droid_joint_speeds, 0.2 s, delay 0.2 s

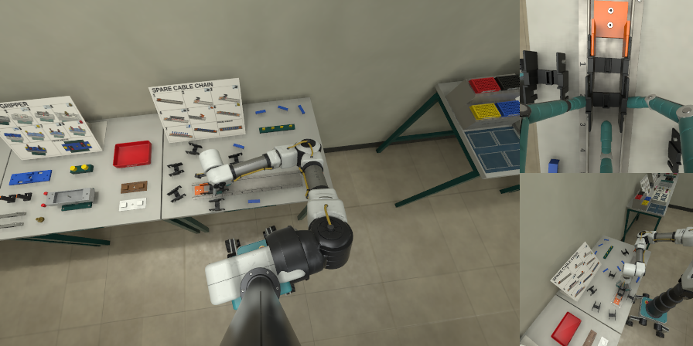R joints 61 20 -87 118 62 -97 132, 413 53 39, 0 -1 -100, 80 -60 1, 44, tips 0 -35 199, 29 18 199, -13 8 196. Torso joints 445. Base. Camera 34 -21 1094, 34 -10 -93, -28 -96 0

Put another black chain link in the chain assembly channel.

[-0.01, 0.00, -0.01, -0.01, -0.01, 0.01, -0.01, 0.83, 0.000, 0.000, 0.000, 0.000, 0.000, 0.000, 0.000, 0.000, 0.000, 0.000, 0.000, 0.000, 0.00]
